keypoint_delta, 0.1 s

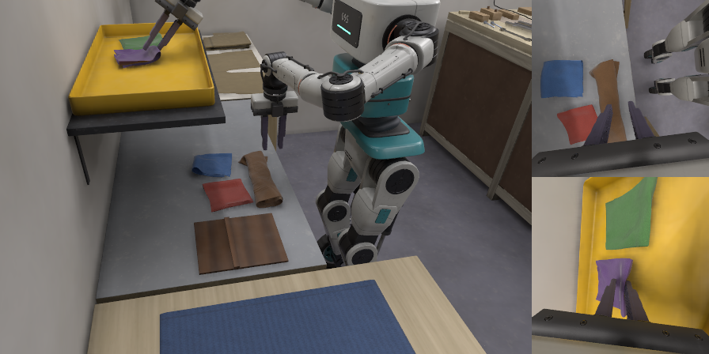R -326 374 1205, -62 77 -16, 75 64 15, 20. L 29 635 1112, -1 100 8, 98 0 21, 37. Base. Camera 756, 1 56 83, 100 -1 0

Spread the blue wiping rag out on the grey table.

R502499500500500500500500500 L500500500 B500500500
